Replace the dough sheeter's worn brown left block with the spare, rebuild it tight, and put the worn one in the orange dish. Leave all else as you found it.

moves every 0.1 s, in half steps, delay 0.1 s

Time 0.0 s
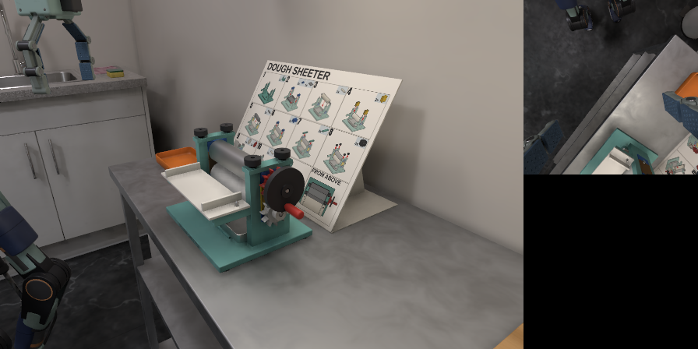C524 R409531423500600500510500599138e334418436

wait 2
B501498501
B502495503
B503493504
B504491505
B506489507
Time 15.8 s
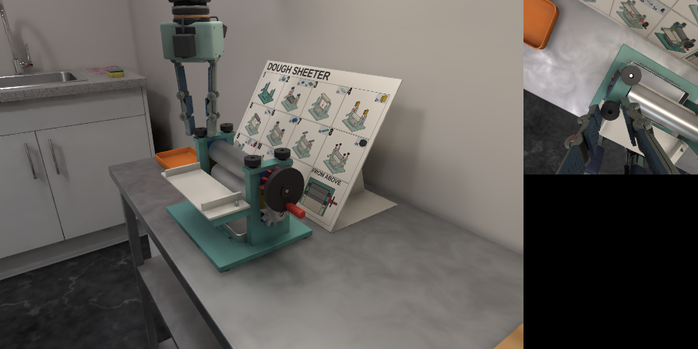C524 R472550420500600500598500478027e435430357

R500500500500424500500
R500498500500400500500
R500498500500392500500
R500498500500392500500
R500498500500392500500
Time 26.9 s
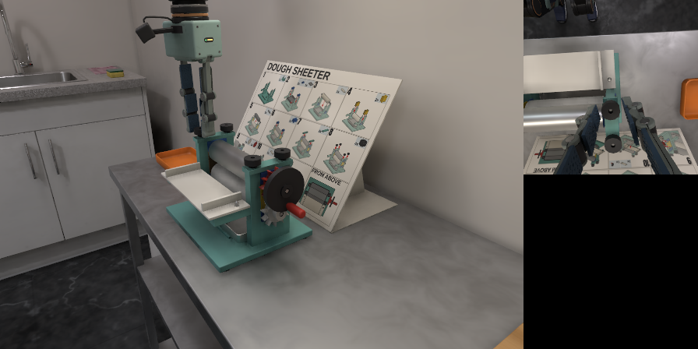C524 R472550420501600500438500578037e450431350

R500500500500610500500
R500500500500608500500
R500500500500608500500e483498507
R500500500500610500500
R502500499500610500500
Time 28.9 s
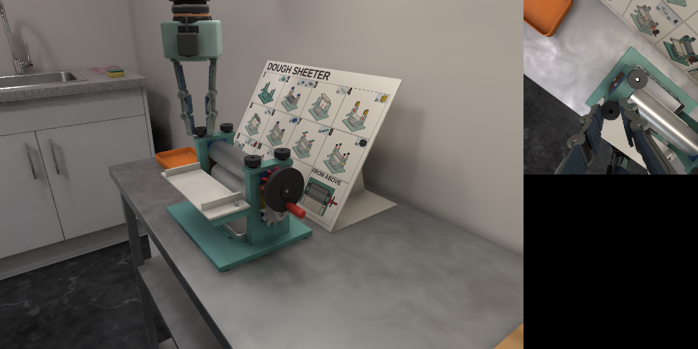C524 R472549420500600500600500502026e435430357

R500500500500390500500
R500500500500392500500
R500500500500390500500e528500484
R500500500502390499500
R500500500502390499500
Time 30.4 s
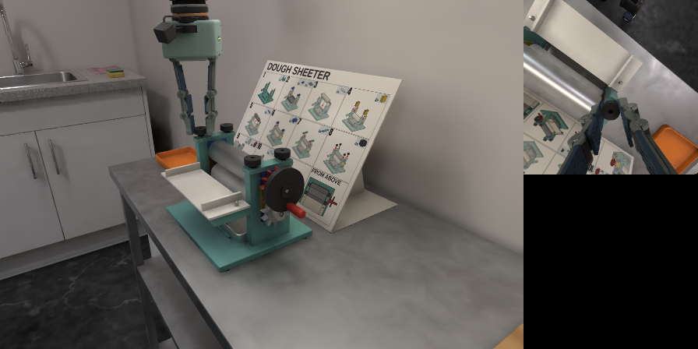C524 R472550420500600500400500499026e455433347

R500498500502390499500
R500498500502392499500
R500498500500390500500
R500498500500390500500
R500498500502390499500
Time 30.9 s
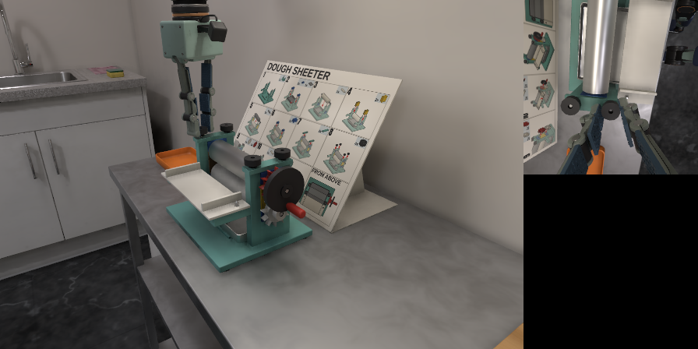C524 R472550420500600500451500413026e464436344

R500498500502390499500
R500498500502398499500e539524487
R500498500500436500500
hold
hold
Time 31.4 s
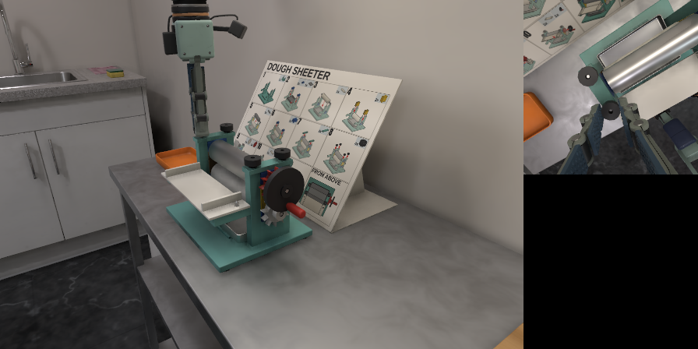C524 R472550420500600500528500404026e473442341

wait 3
R500496500
hold
hold
R500496500503500501511
R500496500503504501500
R500496500500524500500
R499500498498548501500
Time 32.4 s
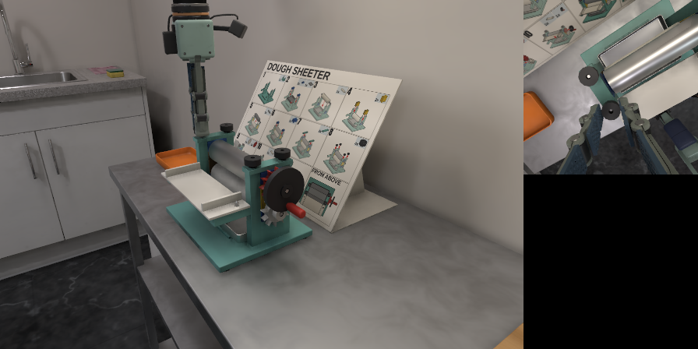C524 R472549420500600501527501404032e473441340

R500502500500576500500
R502500499500598500500
R498500501500606500500
R500500500500610500500
R500500500500612500500
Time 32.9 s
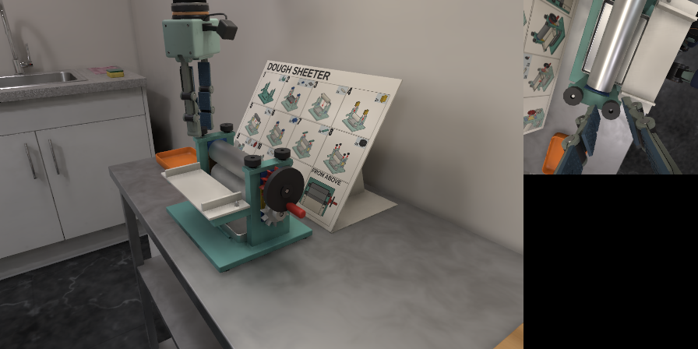C524 R472549420500600500445501417037e463436344

R499500498501608502500
R500500500501610502500
R500500500498610501500
R500500500498608501500e476494511
R500500500500606500500
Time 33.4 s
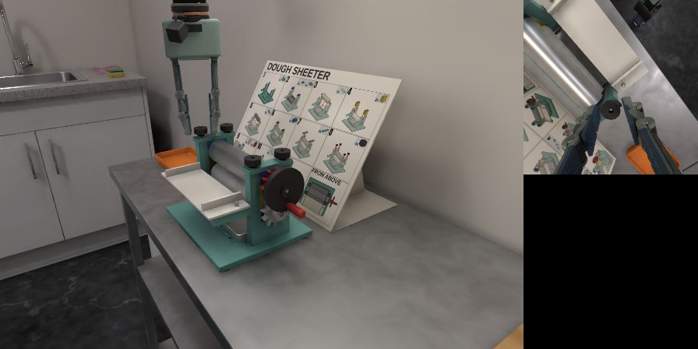C524 R472549420500600501400500497037e456433347

R500500500500610500500
R500500500500612500500
R500500500500608500500
R500500500500608500500
R500500500500608500500
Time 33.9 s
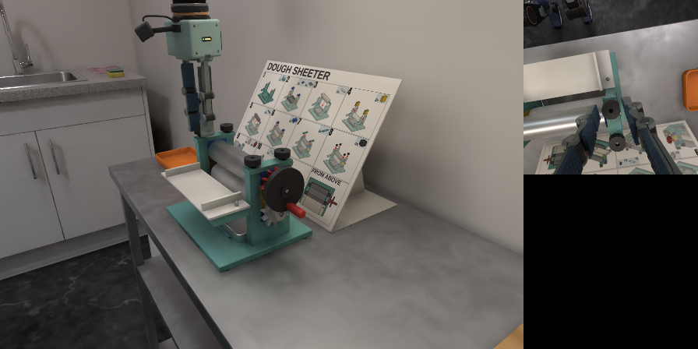C524 R472549420500600500447500585037e449431350

R500500500500610500500
R500500500500610500500
R500500500500610500500
R500500500500610500500e484498509
R500500500500608500500
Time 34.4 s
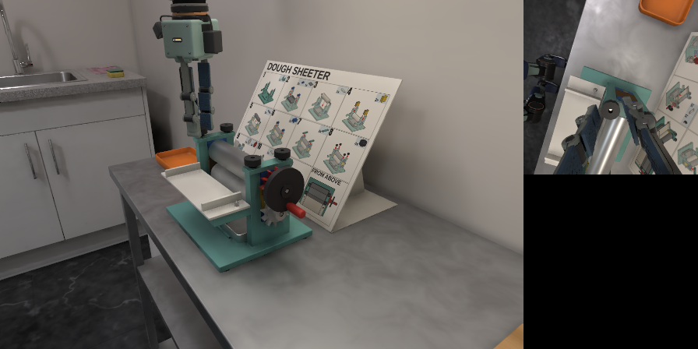C524 R472549420500600500547500588037e441430353

R500500500500610500500
R500500500500608500500
R500500500500610500500
R502500499500602500500
R500500500500564500500
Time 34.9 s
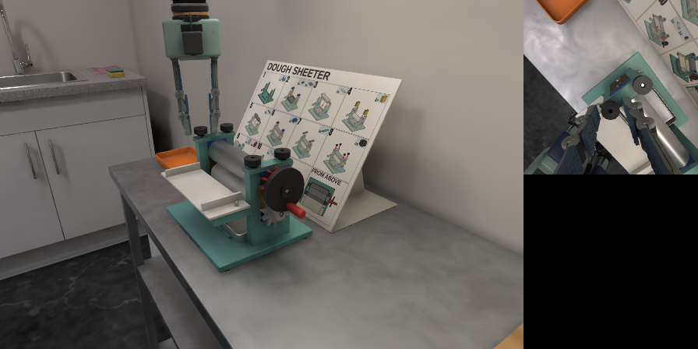C524 R472549420500600500600500495037e435430357

R500500500500522500500
hold
hold
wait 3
R498502501
hold
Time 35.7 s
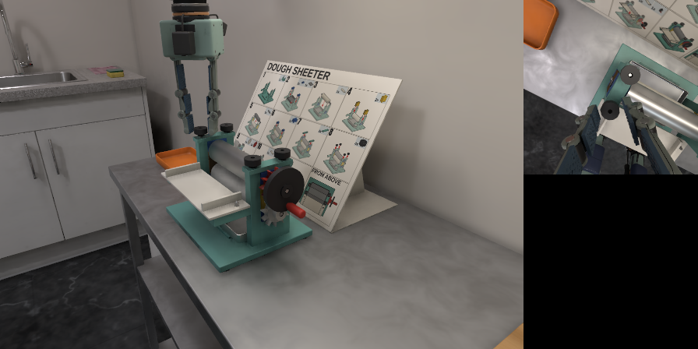C524 R472549420500600500597500477037e434430357

hold
hold
R500500500500500500463
R500500500500494500500
R500500500500464500500
R500500500500432500500
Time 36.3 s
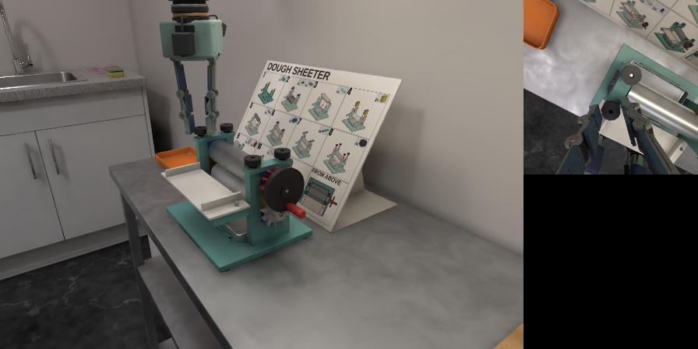C524 R472549420500600500598500479026e435430357

R500498500500410500500
R500498500500396500500
R500498500500390500500
R500498500500390500500
R502498499500392500500
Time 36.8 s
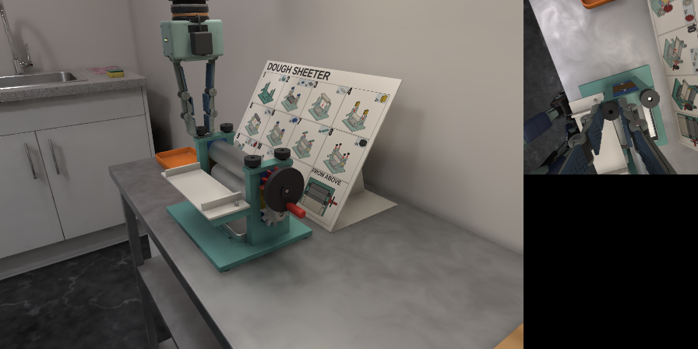C524 R472549420500600500574500568024e440430354

R502498499500390500500
R500498500500392500500e528502484
R500496500500392500500
R500496500500390500500
R500496500500392500500
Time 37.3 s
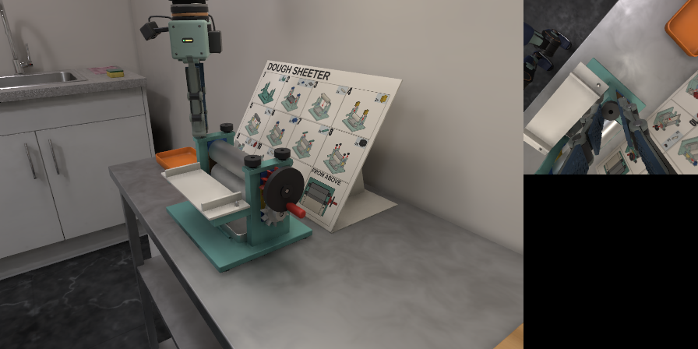C524 R472549420500600500488500599024e446430351

R500496500500390500500
R500496500500390500500
R501496502502390499500
R501496502502390499500
R501494502500390500500
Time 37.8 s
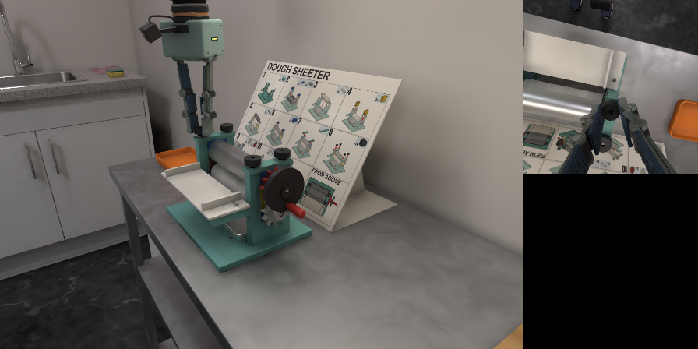C524 R472549420500600500408500540024e453432348

R500494500502392499500e532510484
R500494500502390499500
R500494500502392499500
R498494501502390499500
R498494501500388500500
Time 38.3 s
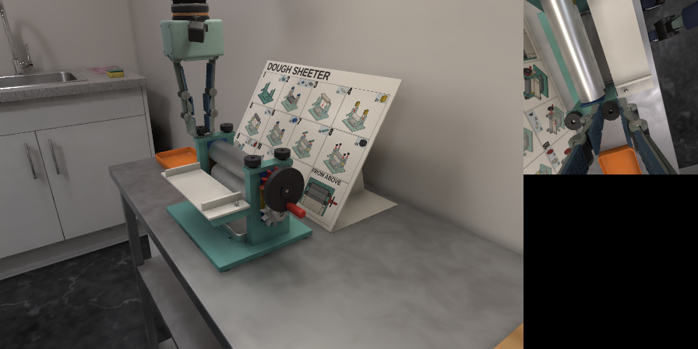C524 R472549420500600500426500433024e463436344

R498492501500390500500
R498492501503392501500
R500498500501390502500
R500502500500398500500e539526487
R500502500500436500500
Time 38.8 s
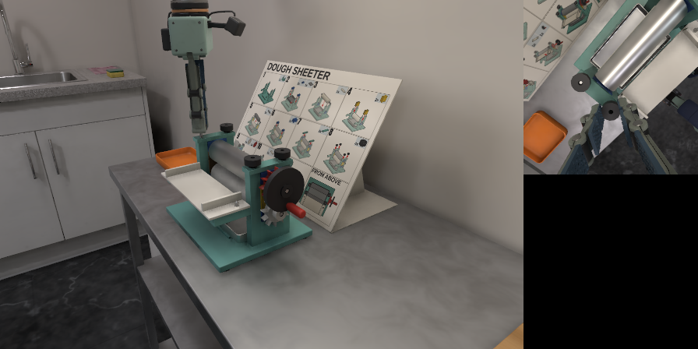C524 R472548420500600500511500401024e470439341

hold
hold
hold
R496484500
R491468505500506500500
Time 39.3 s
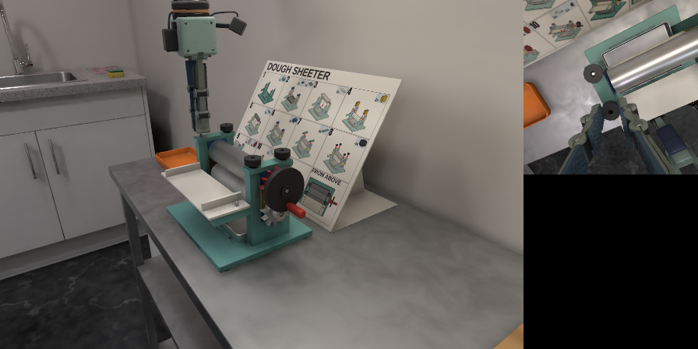C524 R472548420500600500538500408024e473441340

R478468515500536500500
R465482524500570500500
R459504530500590500500
R458526531500598500500
R464544525500602500500
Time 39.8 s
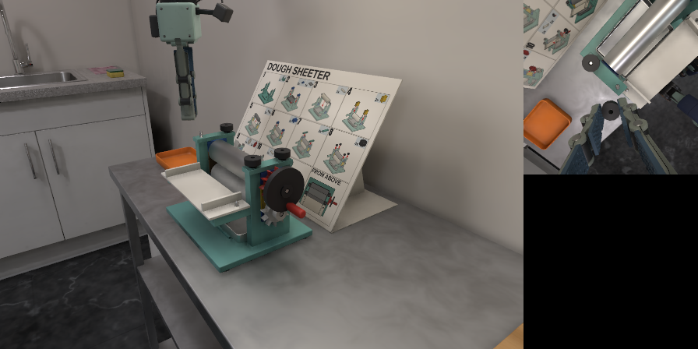C524 R465543425500600501493501400024e466438344

R469554522500604500500
R475558516501604502500
R480560514501602502500e480514539
R483562510500604500500e480516541
R485564511500602500500
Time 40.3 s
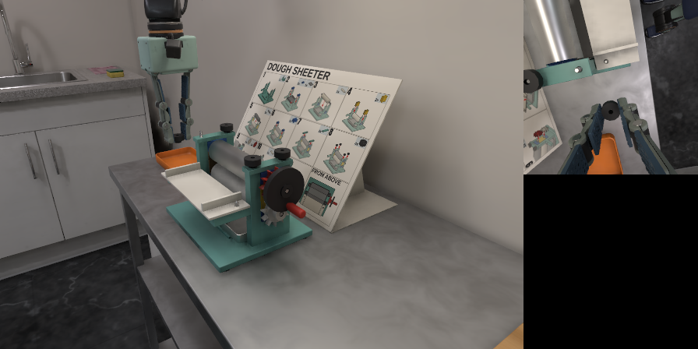C524 R457558431500600500413500450024e458440357

R487564510500602500500
R491564505500602500500
R493562504502602499500
R493564504502600499500
R495560503500590500500
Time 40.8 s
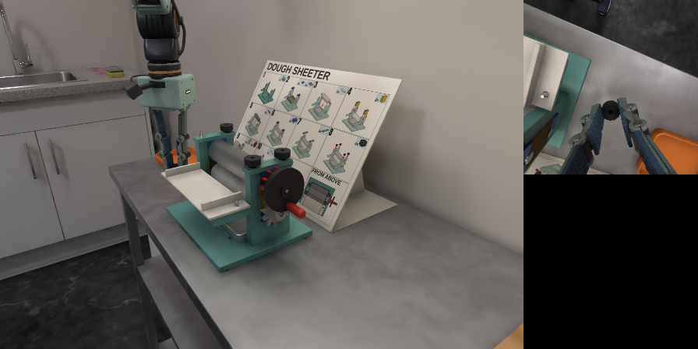C524 R454578433500600500415500553024e449447372

R498552501500572500500
R500542500500542500500
R500530500
R500516500
hold
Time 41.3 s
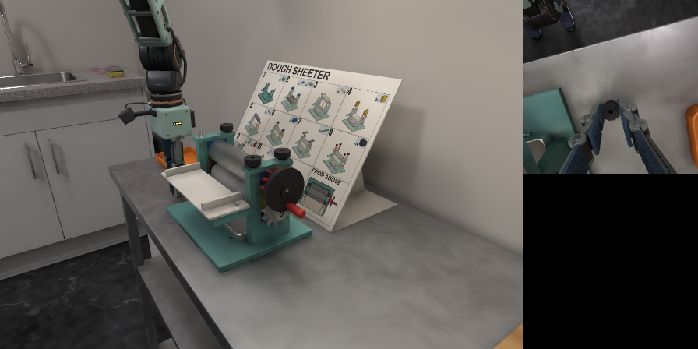C524 R454589433500600500446500584024e446452378

hold
R500502500500500500512
hold
hold
hold
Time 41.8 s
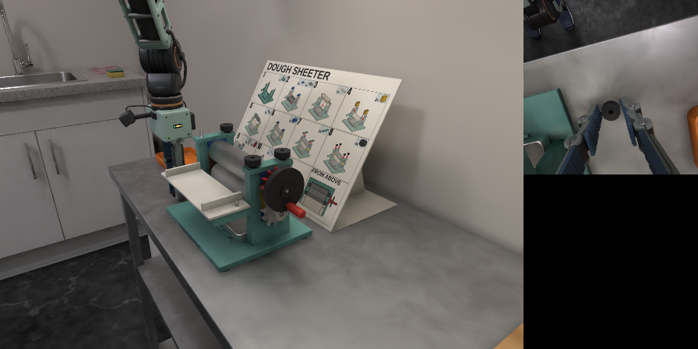C524 R454590433500600500446500584037e446452378

R500488500
R500468500
R500446500500520500500
R502428499500558500500
R506418499500586500500
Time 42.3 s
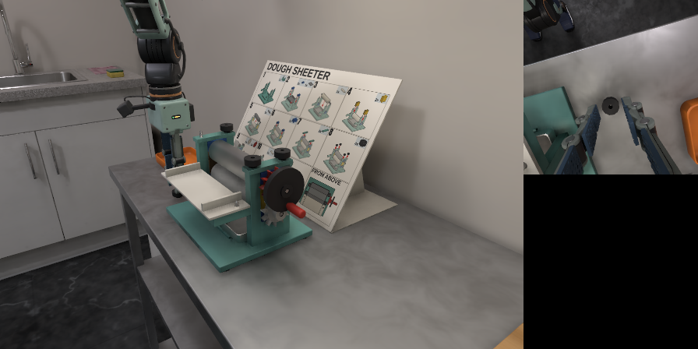C524 R454581433500600500456500590037e443446373

R512412498500600500500e467456466
R520412498498604501500
R526416497498604501500
R534420495498606501500
R544424493500606500500
